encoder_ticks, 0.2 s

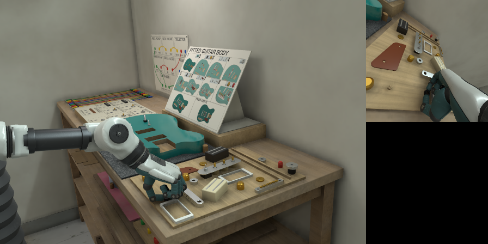R joints -2 41 79 23 -46 32, 413 -558 844, 0 0 -100, 86 -50 0, 4, tips 17 33 106, 18 60 108, 7 44 74, -10 40 66, -21 39 59. Torso joints 457. Base. Camera 25 -1169 1272, 57 77 -30, 79 -61 -7
2022,2516,2946,2307,1524,2414,4,17,33,106,18,60,108,7,44,74,-10,40,66,-21,39,59,457,0,0,2048

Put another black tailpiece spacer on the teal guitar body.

2023,2514,2944,2307,1524,2412,3,18,34,105,18,58,107,7,44,72,-10,40,64,-21,39,57,457,0,0,2048
